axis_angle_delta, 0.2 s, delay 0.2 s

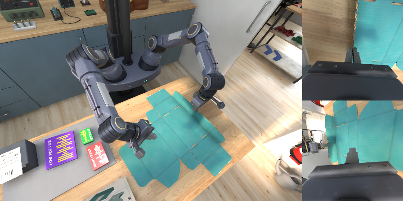R 646 -181 130, 18 67 -72, 16 -74 -65, 0. L 603 124 70, 0 0 -100, 12 -99 0, 3. Base. Camera 795 -349 714, -45 36 -82, 50 86 10

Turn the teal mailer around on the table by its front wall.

right position: -0.1 0.1 -0.1
left position: 0.3 -0.2 -0.1; rotation: 0.01 -0.01 -1.00 33.1; gripper: 0.0
base: 0.0 0.0 0.0
